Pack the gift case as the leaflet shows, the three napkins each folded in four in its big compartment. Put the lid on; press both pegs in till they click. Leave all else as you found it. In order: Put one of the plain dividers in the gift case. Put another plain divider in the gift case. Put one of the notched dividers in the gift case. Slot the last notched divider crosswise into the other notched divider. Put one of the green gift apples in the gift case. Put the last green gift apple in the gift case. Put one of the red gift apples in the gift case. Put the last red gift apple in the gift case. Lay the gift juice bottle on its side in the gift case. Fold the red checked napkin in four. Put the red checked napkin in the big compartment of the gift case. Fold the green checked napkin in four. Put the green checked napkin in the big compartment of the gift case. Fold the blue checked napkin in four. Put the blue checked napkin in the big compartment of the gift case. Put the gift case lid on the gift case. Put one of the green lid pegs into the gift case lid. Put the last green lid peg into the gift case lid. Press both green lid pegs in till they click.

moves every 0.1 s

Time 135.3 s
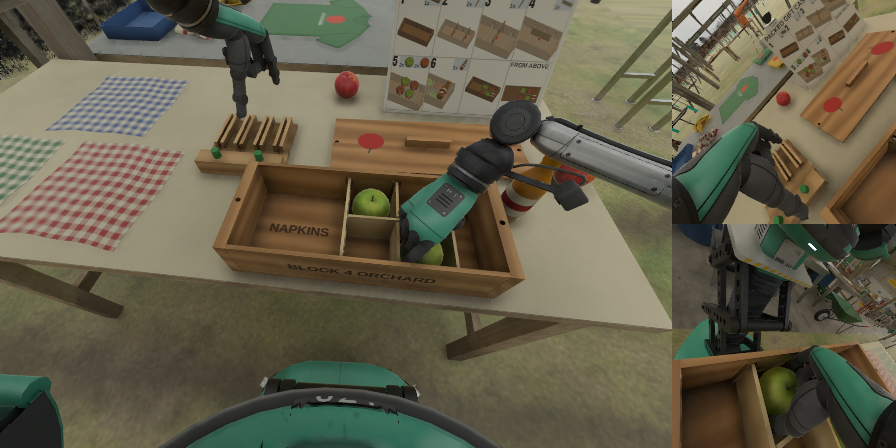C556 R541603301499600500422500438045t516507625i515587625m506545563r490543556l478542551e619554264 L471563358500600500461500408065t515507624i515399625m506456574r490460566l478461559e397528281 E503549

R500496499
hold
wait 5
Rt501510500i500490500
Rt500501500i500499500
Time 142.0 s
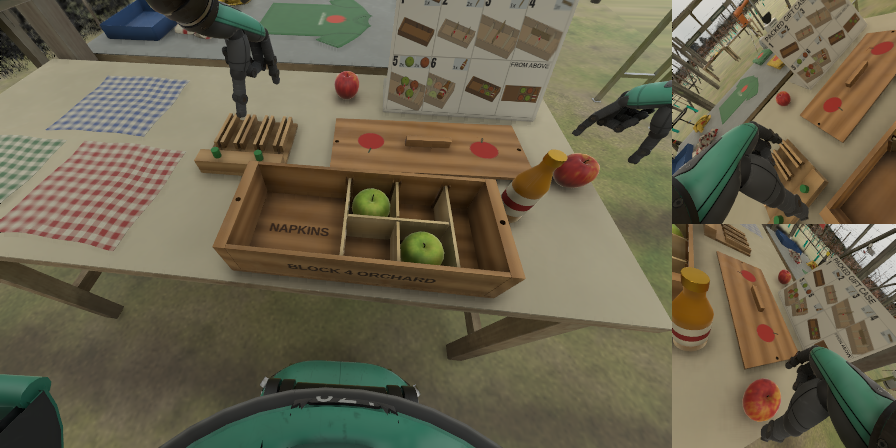C556 R636588352500600500437500578061t515496624i515598625m506544574r490540566l478539560e626543258 L471563358500600500461500408065t515507624i515399625m506456574r490460566l478461559e397528281 E503549

R500507500
R500513499
R501518499500501500500
R501520500
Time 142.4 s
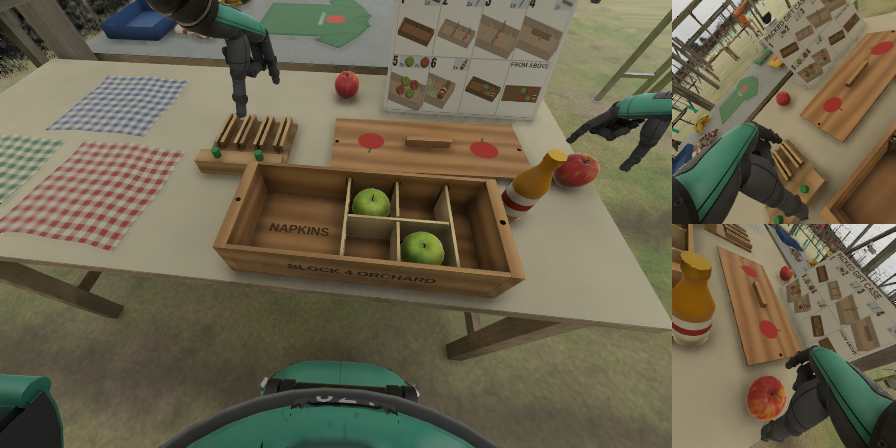C556 R636594352500600500438500578061t515496624i515598625m506544574r490540566l478539560e625545258 L471563358500600500461500408065t515507624i515399625m506456574r490460566l478461559e397528281 E503549

R501520500
R500516500
R500511499e500500500
R500505500
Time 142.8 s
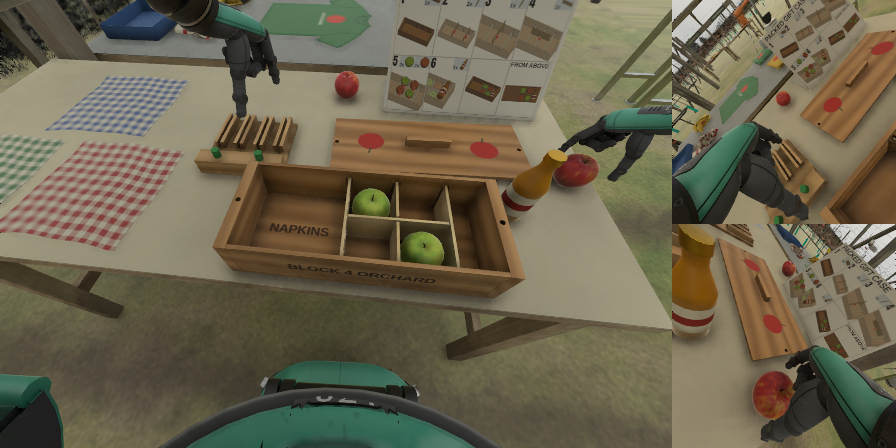C556 R636600352500600500438500578061t515496624i515598625m506544574r490540566l478539560e625547258 L471563358500600500461500408065t515507624i515399625m506456574r490460566l478461559e397528281 E503549

hold
hold
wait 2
R500501499
R500503499
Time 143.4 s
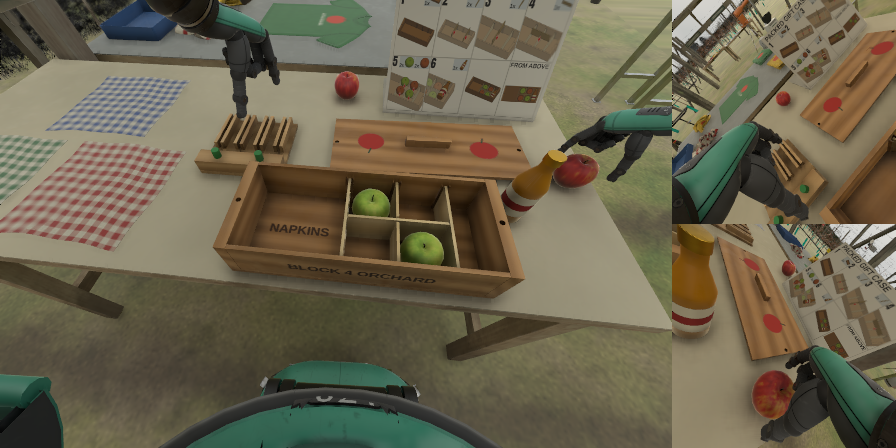C556 R636600352500600500438500578061t515496624i515598625m506544574r490540566l478539560e625547258 L471563358500600500461500408065t515507624i515399625m506456574r490460566l478461559e397528281 E503549

R500505500
R499506500
R499506500
R500505500
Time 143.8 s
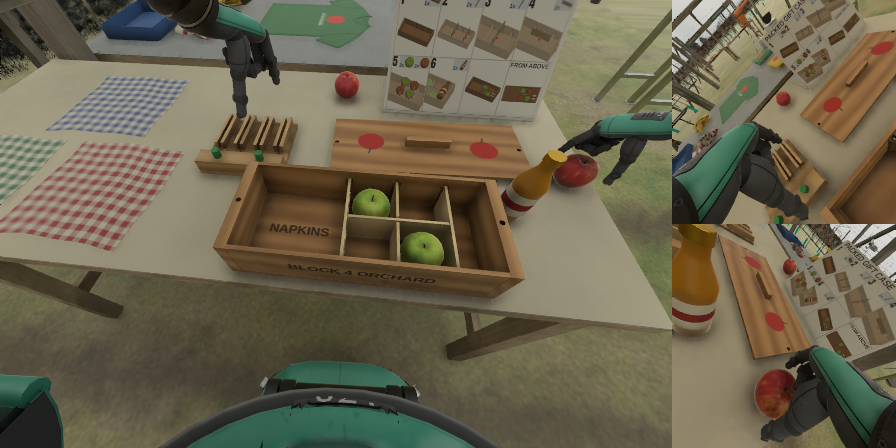C556 R636603352500600500438500578061t515496624i515598625m506544574r490540566l478539560e625547258 L471563358500600500461500408065t515507624i515399625m506456574r490460566l478461559e397528281 E503549

R500505500
R500506500
R500506500
R500504500
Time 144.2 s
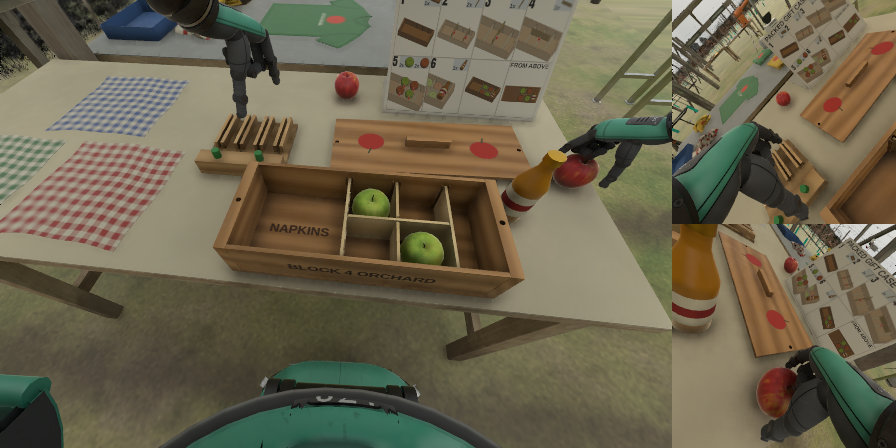C556 R636605352500600500438500578061t515496624i515598625m506544574r490540566l478539560e624548259 L471563358500600500461500408065t515507624i515399625m506456574r490460566l478461559e397528281 E503549

R500502500
hold
hold
Rt500505500i500493500
Rt500511500i500488500
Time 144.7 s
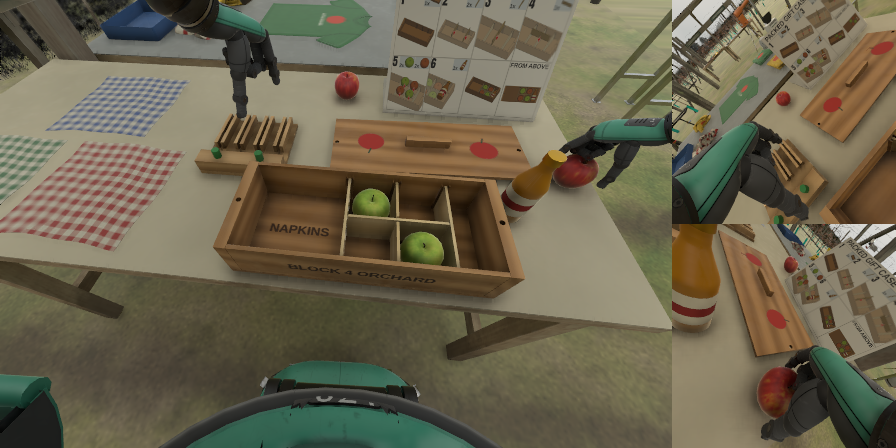C556 R636605353500600500438500578055t515499625i515593625m506544574r490540566l478539560e624549259 L471563358500600500461500408065t515507624i515399625m506456574r490460566l478461559e397528281 E503549

Rt500511500i500487500
Ri500498500
Rt500501501i500495501r500500499l501500499
Rt501507501i501488501m500500497r500500497l501500497
Rt501514500i501482500
